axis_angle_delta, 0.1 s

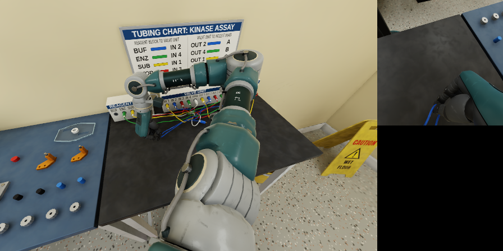R 300 -393 71, -36 -35 -86, 31 83 -47, 0, tips 14 44 125, 17 53 126, 6 45 62, -10 43 56, -22 42 51. Base. Head -72 46. Camera 76 -83 517, 21 -66 -72, -95 -31 0

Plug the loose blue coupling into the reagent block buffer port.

position: 0.4 0.6 0.0; thumb: 0.6 4.0 -2.3; index: 0.8 -4.0 -2.5; middle: 0.0 0.0 0.1; ring: 0.0 0.0 0.0; little: 0.1 -0.1 0.0
base: 0.0 0.0 0.0
